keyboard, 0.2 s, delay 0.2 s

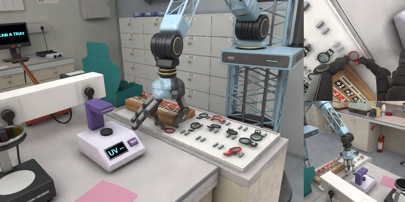R 41 385 793, -1 100 -1, -99 -1 -11, 27, tips 0 -26 176, 30 125 157, 0 24 178, -30 125 157. Camera 430, -2 35 94, 100 5 0

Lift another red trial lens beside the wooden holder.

> f3
